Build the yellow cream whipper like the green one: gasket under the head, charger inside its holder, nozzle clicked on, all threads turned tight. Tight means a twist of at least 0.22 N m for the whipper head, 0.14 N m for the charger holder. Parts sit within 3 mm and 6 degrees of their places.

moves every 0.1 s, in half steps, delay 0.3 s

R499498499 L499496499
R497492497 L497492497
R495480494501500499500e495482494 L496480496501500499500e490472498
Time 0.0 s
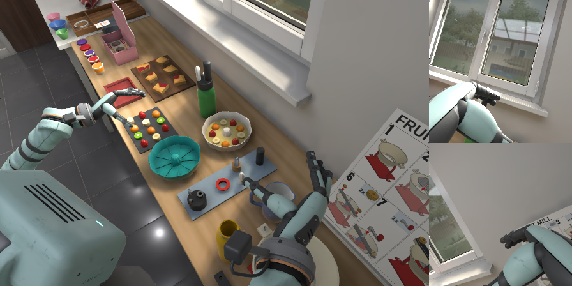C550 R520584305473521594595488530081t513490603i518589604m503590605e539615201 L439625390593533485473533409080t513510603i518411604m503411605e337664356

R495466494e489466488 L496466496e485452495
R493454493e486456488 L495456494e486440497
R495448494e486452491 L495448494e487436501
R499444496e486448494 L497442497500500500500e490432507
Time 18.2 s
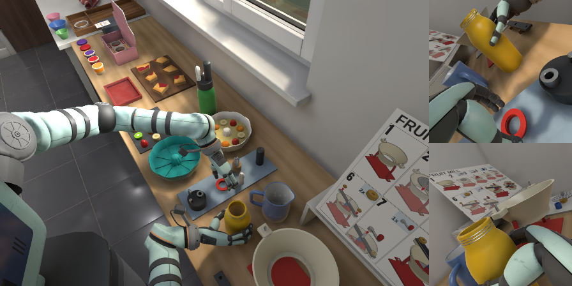C550 R505675330565525572574500433061t513504605i518577605m503578605e467640248 L496691369502600498433503574052t513492605i518429605m504427605e409636394

hold
Lt500503500
Lt500498500i500502500m500503500
Rt504542490i498471497m501483499 L499494499t500496500i500505500m500505500
L499492499m500505500
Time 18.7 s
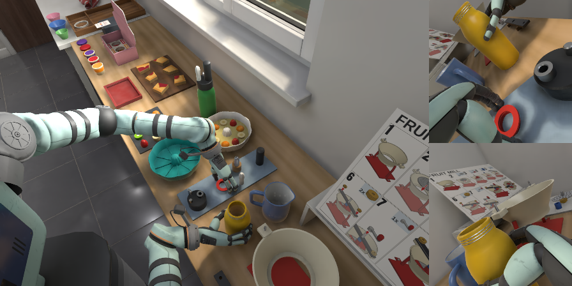C550 R505675330565525572574500432061t513504605i518577605m503578605e467640248 L495694369502600498433503574055t512494605i518426605m504426605e409638393

Lt500496500i500505500m500505500
Lt500496500i500505500m500505500
Lt500496500i500505500m500505500
Lt500496500i500505500m500505500
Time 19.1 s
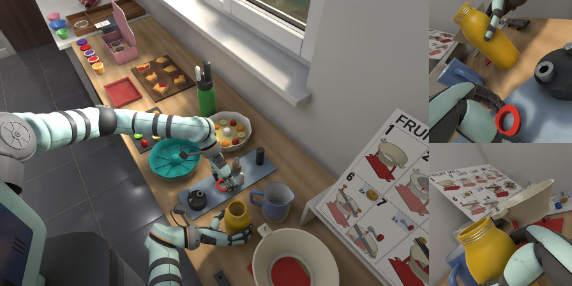C550 R505675330565525572574500433061t513504605i517577605m504578605e467640248 L495693370502600498433503574048t513491605i518431605m504431605e409638393

Lt500501500i500499500m500505500
L499492499m500505500
L499468499t500497500i500502500m500499500
L497438497
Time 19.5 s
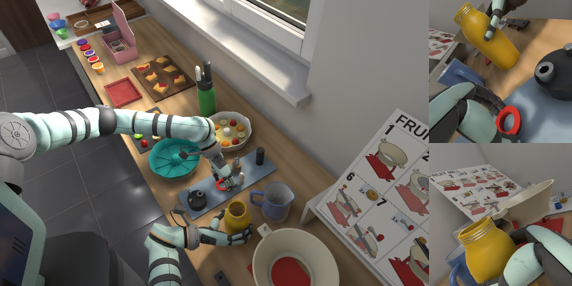C550 R505675330565525572574500433061t514504605i517577605m504578605e467640248 L495693369502600498433503574041t513489605i518435606m504435605e409637393

L497414497500498500500m500498500
L500396494i500503500m500501500
L502392485500496500500t500497500m500502500
Rt501542489 L504398469t500497499i500503499e515460516
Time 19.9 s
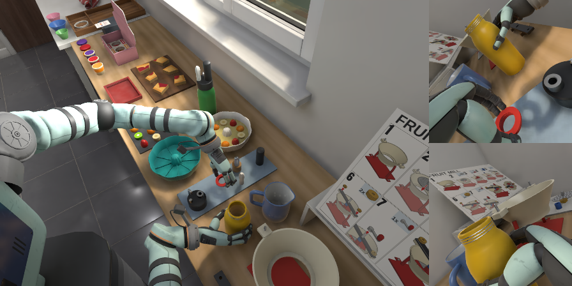C550 R505675330565525572574500433061t514504605i517577605m504578605e467640248 L495684369502600498433503574039t513488605i518436606m504436605e409634395

L512414442499496501500t500496499m500502499
L519434420499496501500i500503500m500502500
L521454405500496500500
L523464398500496500500
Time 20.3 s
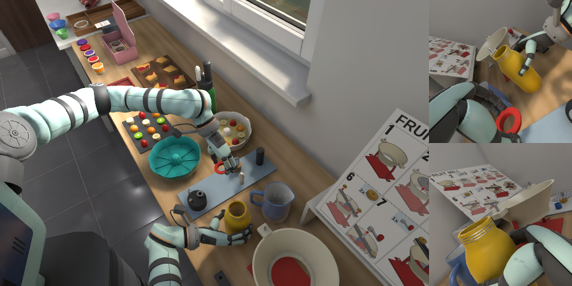C550 R505675330565524571574500432061t514504604i517577605m504578605e467640248 L496662365502600498431503572037t513487605i518437605m504437605e410624401

L523468398
L521474402499498499500
L516488420
L509502445500498500500e530518470
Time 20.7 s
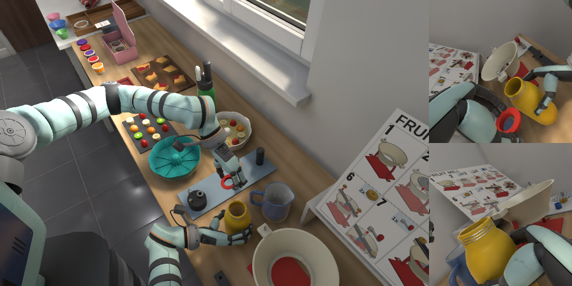C550 R505675330566525571574500432061t513504604i517577605m504578605e467640248 L502653344501600499428502570035t513486604i518438606m504438606e421621398

L504504472
hold
hold
hold
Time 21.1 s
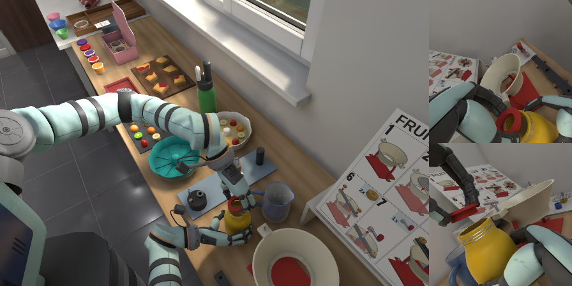C550 R505675330565525571574500432061t513504604i517577605m504578605e467639248 L505651329501600499427502569035t513486604i518438606m504438606e432623391

L499502499496500496500
L497506500493500495500
L496506501493500495500
L496508501493500495500
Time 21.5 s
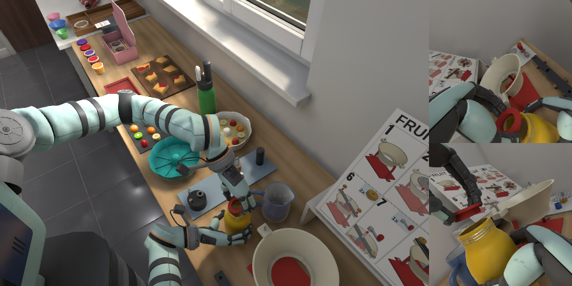C550 R505675330565525571574500432061t513504604i517577605m504578605e467639248 L505652329502600498427502569035t513486604i518438606m504438606e432623390

L497512500
L500516497
L499510496
hold
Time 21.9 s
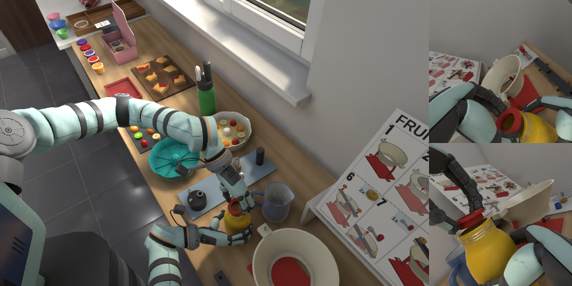C550 R505675330565525572574500433061t513504604i517577605m504578605e467639248 L505654329505600493427509568035t513486604i518438606m504438606e429626391

hold
L499498499
hold
Lt500499500i500501500
L499496499t500501500i500499500m500499500
L499494499t500502500i500498500m500498500
L497488497500498497500t500502500i500498500m500497500
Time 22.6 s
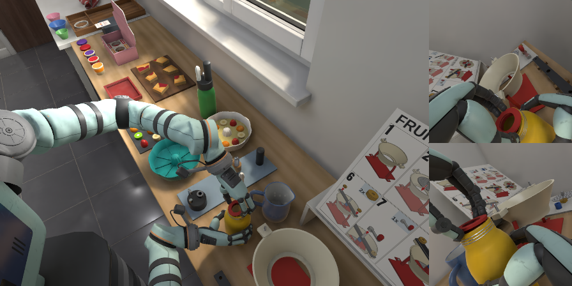C550 R505675330565525572574500433061t513504604i517577605m504578605e467639248 L505656329505600493427509568035t512486604i518438606m504438605e428628390

L494468500502496493500t500503500i500497500m500497500
L487450507502490487500t500506500i500493500m500493500
L459460527501478475500t500511501i500488500m500489500
L433482548500468465500t501515500i500485499m500485499e385528538
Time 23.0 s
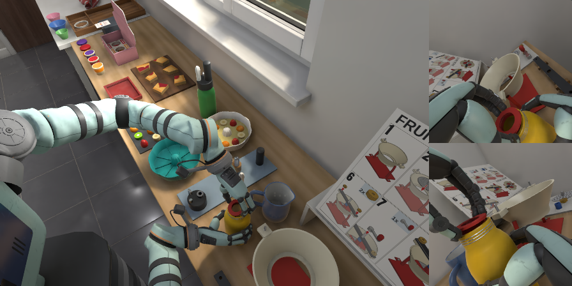C550 R505675330565525572574500433061t513504604i517577605m504578605e467639248 L505655329506600493427509568038t512488604i518436606m504437606e428628391

L417498560499464463500t501511500i500488499e356542527
L414510566496462469500t501505500m500493500e345544509
L420522563492458483500t500501500i500498500
L428534558487454498500
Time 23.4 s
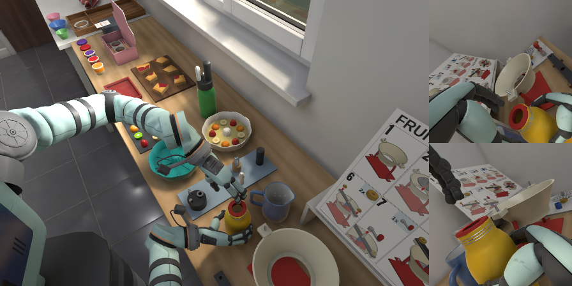C550 R505675330565525572574500433061t513504604i517577605m504578605e467639248 L499648334521598495421520559055t512496605i518427606m504428606e414628397

L446552544488454516500
L465570530489456532500
L487584515490460539500
L498590504493466542500
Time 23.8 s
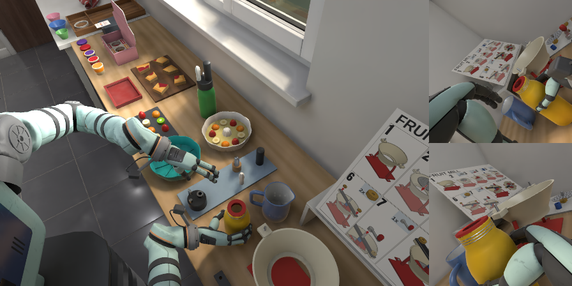C550 R505675330565525572574500433061t513504604i517577605m504578605e467639248 L480653350539592500411537527072t513503605i518418605m503418605e384637397

L500580500497474535500
L501560499499484525500
L500530497499492514500
L499506499
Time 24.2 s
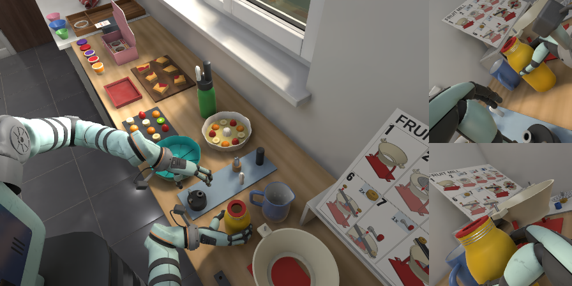C550 R505675330565525572574500433061t513504604i517577605m504578605e467639248 L476668355516599500401516499072t513503605i518419605m503418605e384645390

hold
hold
L496520498501498499500t500498500i500502500
L496542501500498497500t500491501i500506501m500503500
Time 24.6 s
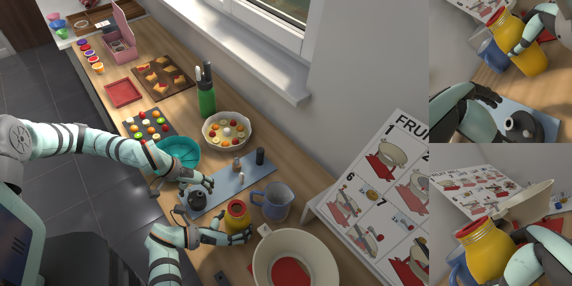C550 R505675330565525572574500432061t513504604i517577605m504578605e467639248 L475680355500600500401499488072t513503605i518419605m503418605e388648387

L497548500t500497501i500502501m500501500
L499542499t500502500i500499500
L497524497t500504499
hold
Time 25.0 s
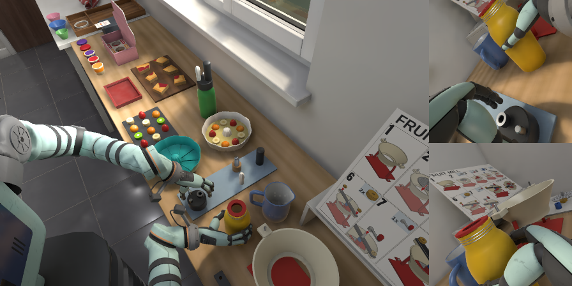C550 R505675330565525572574500433061t513504604i517577605m504578605e467639248 L475686355501600500401500487065t513499605i518422606m503420605e386650385

hold
hold
Lt500498500i500502500m500502500
Lt500495500i500504500m500505500
Lt500495500i500504500
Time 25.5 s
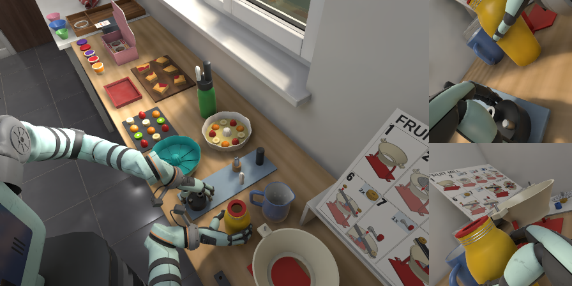C550 R505675330565525572574500432061t513504604i517577605m504578605e467639248 L475691355501600500401501487069t513502604i518420606m503420605e384651384

Lt500495500i500504500m500505500
Lt500495500i500504500m500505500
Rt503542490i500471497m499483498 Lt499500500i500504500m500505500
Lt500501500i500504500m500505500
Lt500494500i500502500m500501499
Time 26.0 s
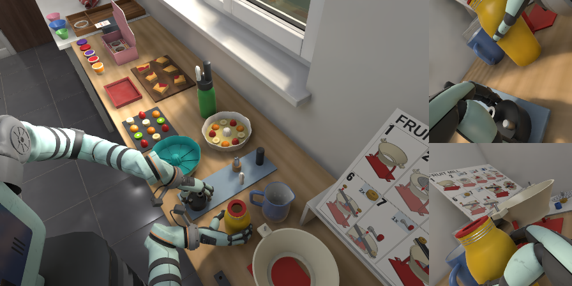C550 R505675330565525572574500432061t513504604i517577605m504578605e467639248 L475691355501600500401501487059t513497604i518425606m504425605e384651384

Lt501481499i499508500m500503499
Lt502471496i499514499m500506499
L500492497t502471496i499517499m500509499
L500472497500498500500t502471495i499519498m500512498
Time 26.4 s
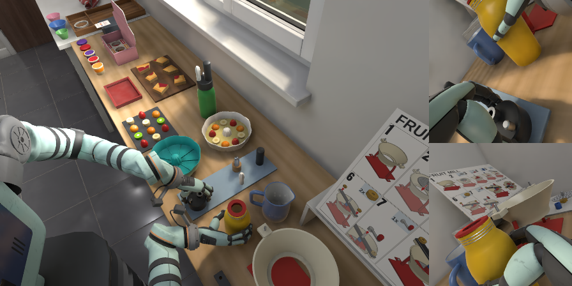C550 R505675330565525572574500433061t513504604i518577605m503578605e467639248 L475691355501600500401501487056t513497604i518428605m504428605e384651384

L499446499500494500500
L499424499500490500500
L500406497500488500500
L499398496501484501500
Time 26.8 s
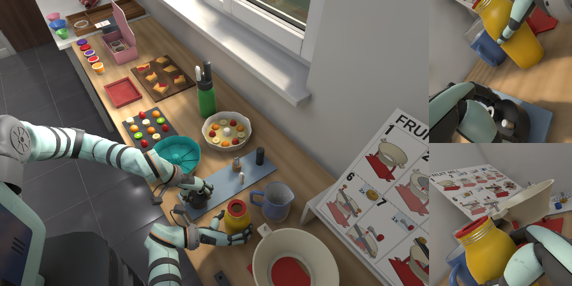C550 R505675330565525572574500433061t513504604i518577605m503578605e467639248 L475689355501600500401501487053t513493605i518428606m503427605e385651384

L500398494501480501500
L512404486500478500500
L527412473500474500500
L546430458501474501500e623488471
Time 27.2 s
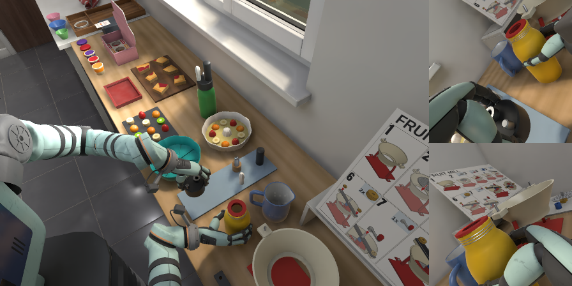C550 R505675330565524571574500432061t513504604i518577605m503578605e467639248 L475670355501600500403501477052t513493605i517428606m503428605e391650385

L563450442501476501500e629460484
L571470435500476500500e622434497
L572482434500478500500e611424496
L571486435500482500500t500471495e601420486
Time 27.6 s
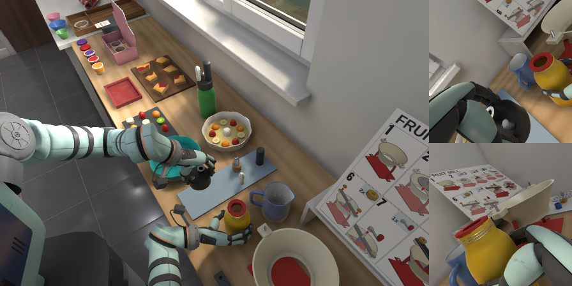C550 R505675330565524571574500432061t513504604i518577605m503578605e467639248 L483651348500600500409500458052t513493605i517428606m503428605e413648381

L566490439499484499500e587424477
L550500454499486499500e560446477
L531510469499490499500e535472482
L513508482e515490489
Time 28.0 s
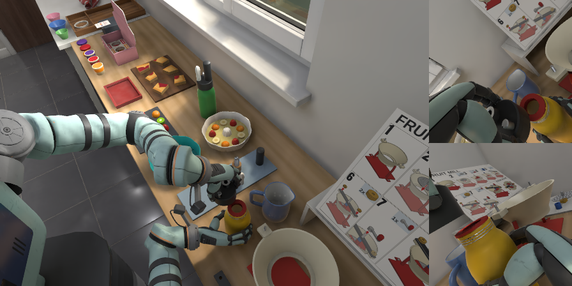C550 R505675330566525571574500432061t513504604i518577605m503578605e467640248 L499648334500600501417500444052t513493605i517428606m503428605e438632379

hold
hold
L497498497
hold
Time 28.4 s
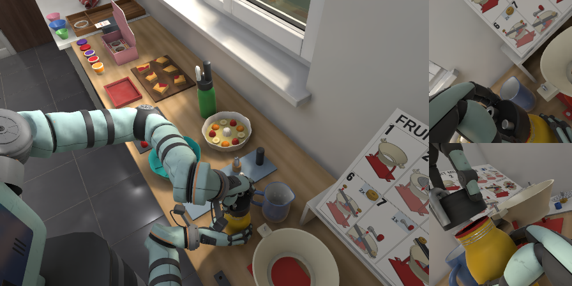C550 R505675330565525572574500432061t513504604i518577605m503578605e467640248 L506650329500600501421500439052t512493605i517428606m503428605e447624375

L497500497499500501500
L496502498497500503500
L496504498
L494504497499500501500
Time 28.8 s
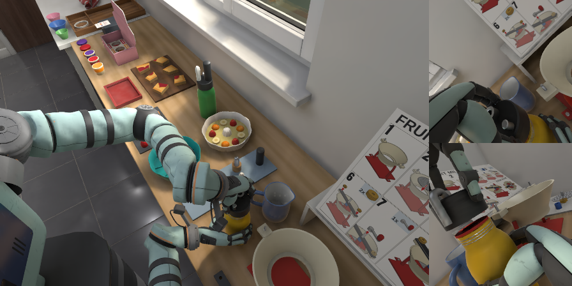C550 R505675330565525572574500432061t513504604i518577605m503578605e467640248 L506650329500600500421500439052t512493605i517428606m503428605e447624375

L496508496499500501500
L497510497
L499512499
L499512499t503471495m501511499
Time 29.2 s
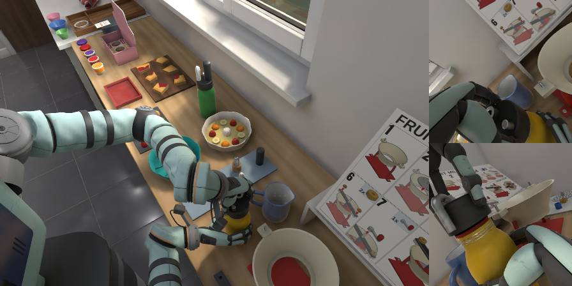C550 R505675330565525572574500432061t513504604i518577605m503578605e467640248 L505652329498600498421498439052t512493605i517428606m503428605e446625375

hold
L497500497
hold
hold
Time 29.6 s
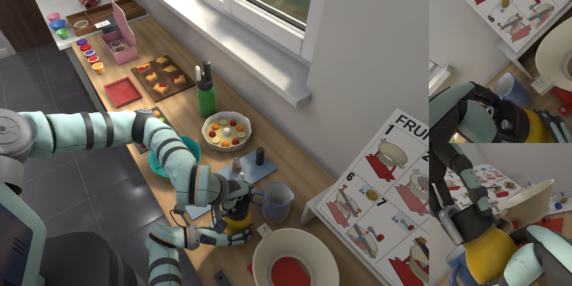C550 R505675330565525572574500432061t513504604i518577605m503578605e467640248 L505655329498600498421498439052t511493605i517428605m503428605e445627375

L497502497499544501500t503475496i500515498m501509499
L497502497499590501500t502478497i500513499m501508499
L496502498500604500500t502480497i500512499
L496502498500606500500t501481498i499511500m501507500
L497500497500608500500t501482498
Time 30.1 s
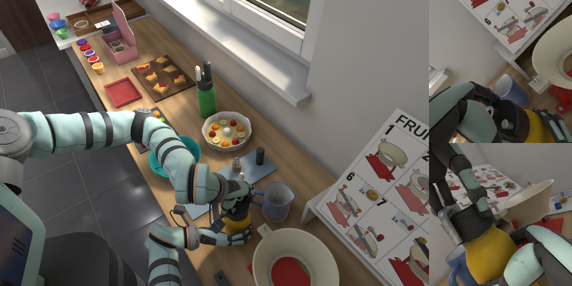C550 R505675330565524572574500433061t513504604i518577605m503578605e467639248 L505655329498600498413497450052t512493605i517428605m503428605e443628377

L497500497500606500500t501483498i500510499m501506499
L496502498499606501500t501484498
L497502500499606501500e512494495
L499500499499606501500t500485499i500510500
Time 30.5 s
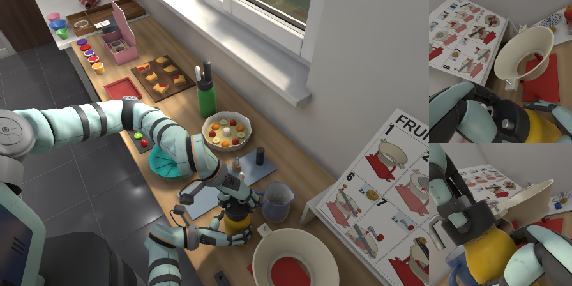C550 R505675330566524571574500432061t513504604i518577605m503578605e467640248 L505655329497600501402497518053t513493605i517428605m503428605e434626388

L499500499499606501500i499509500m500506500
L497500500500606500500
L497500500500604500500
L499500499501606501500
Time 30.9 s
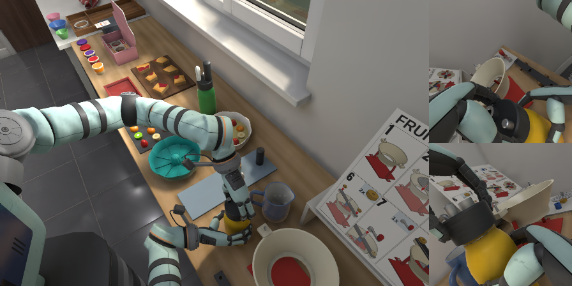C550 R505675330566524571574500432061t513504604i518577605m503578605e467640248 L504655329498600503453497588053t513494604i518428605m504428605e436623388

L499500499501604501500
L499500499501586501500
L499500499503564500500
L499498499501536499500
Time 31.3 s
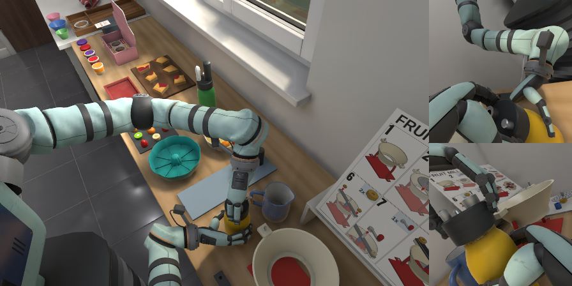C550 R505675330566524571574500432061t513504604i518577605m503578605e467640248 L504655329500600502531497595053t513493604i517428605m503428605e449618378

hold
hold
Lt500489499i500507500m501504499
L497496497501492501500t500496500i500502500m500502500
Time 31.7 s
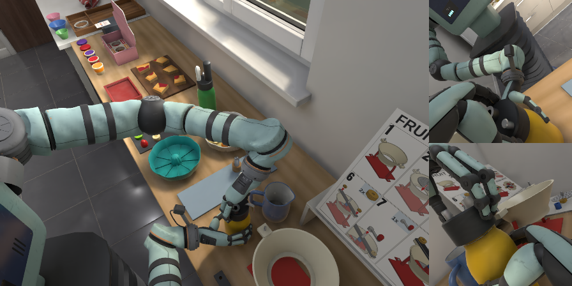C550 R505675330566524571574500432061t513504604i518577605m503578605e467640248 L505655329502600502572498569053t513494604i517428605m503428605e456613369

L497482497503456500500t500501500i500499500m500499500e479514525
L497470497501416499500t500501500
L496464498500398497500t501501500i500498500m500498500
L496466498499394499500t501502500i500498500m500498500
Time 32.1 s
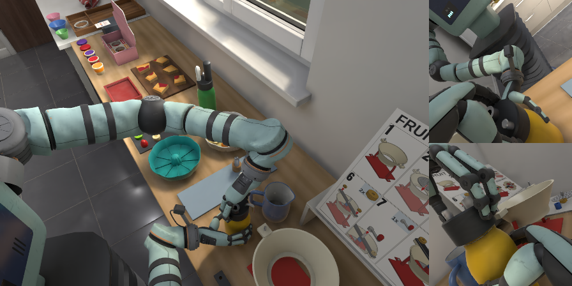C550 R505675330566524571574500432061t513504604i518577605m503578605e467640248 L505655329501600502571498571054t513494604i518427605m503428605e456613370

L499474499499392499500t500505500i500495500m500495500
Rm501483498 L500482497500392497500t500506500i500494500m500494500
L499490496500392497500t500504500i500496500e456504538
L499496496497392497500e466504526
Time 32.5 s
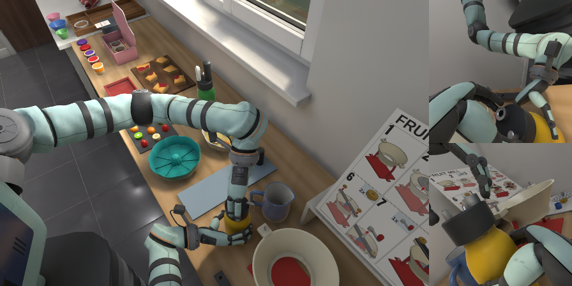C550 R505675330565525572574500433061t513504604i518577605m503578605e467640248 L504649329500600504507496600058t513496604i518425605m503425606e445617383

L499498496497392497500
L500496497500392497500
L500496497500392497500e525498483
L502498496499392496500
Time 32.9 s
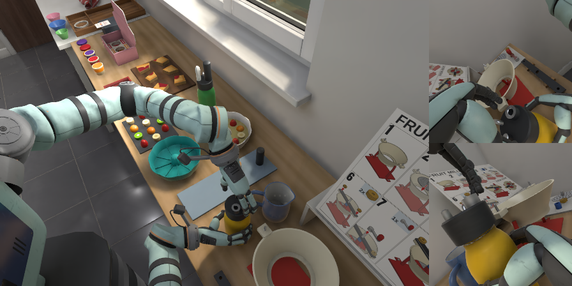C550 R505675330565525572574500433061t513504604i518577605m504578605e467640248 L504647329498600503431496572069t513501604i518420605m503420606e436617391

L503506497499394496500
L501514499500398497500
L500530500501418499500
L499540499501442499500
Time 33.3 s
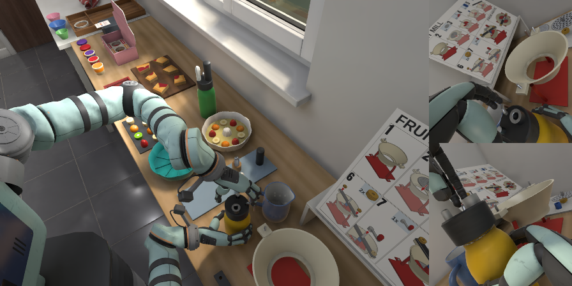C550 R505675330565525572574500432061t513504604i518577605m504578605e467640248 L505648329498600501400498498069t513502604i518420605m503420606e440616388

L499526499501468499500
hold
hold
L497498497500500500500
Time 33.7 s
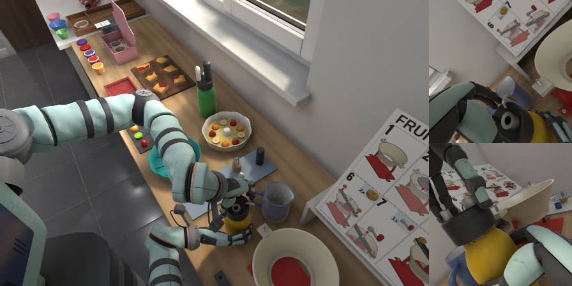C550 R505675330565524572574500432061t513504604i518577605m504578605e467640248 L505653329500600500417500444069t513502604i518420605m503420606e448616379

L497498497
Lt500496500i500504500m500502500
Lt500494500i500506500m500505500
Lt500494500i500506500
Lt500494500i500506500m500505500
